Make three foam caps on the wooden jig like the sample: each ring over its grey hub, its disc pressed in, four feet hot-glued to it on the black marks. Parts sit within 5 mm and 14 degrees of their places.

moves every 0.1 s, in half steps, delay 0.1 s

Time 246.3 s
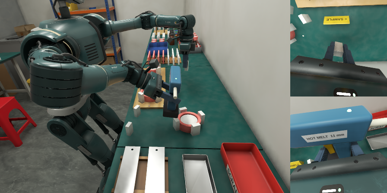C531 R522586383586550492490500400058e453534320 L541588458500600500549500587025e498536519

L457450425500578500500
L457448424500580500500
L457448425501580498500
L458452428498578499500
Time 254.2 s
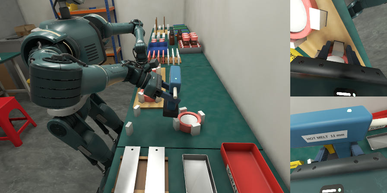C531 R522586383586550492490500400058e453534320 L485621481501600500436500577047e478550554

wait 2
R497490468500508500500 L499472502
R493482438501516498500 L501440498
R490478431501518498500 L506426479
R492482440500516500500 L514428456499496502500e537462465
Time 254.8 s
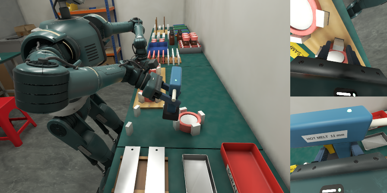C531 R521583372585550484481500402058e444534315 L486611479501600500436501577047e479546554

R495490465500510500500 L527454427499494502500
R497496489 L536484402499492502500
L539498392499490502500
L539498392500490500500
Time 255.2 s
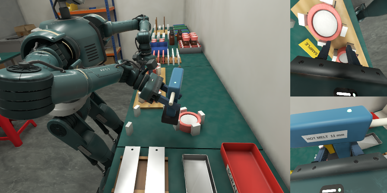C531 R520582368584550480477500403058e441534314 L493605460500600500432500573047e493543535

L539498390498490499500
L541498391498490499500
L541500391498490499500
L541500391498490499500
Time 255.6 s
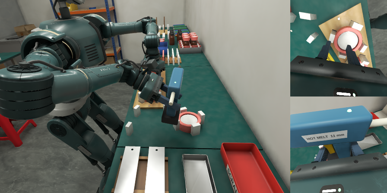C531 R520582368584550480477500403058e441534314 L502604435499600500426499568047e500544511

L539498397500490500500
L537498405501492498500
L530500421499494498500
L524502442498496499500
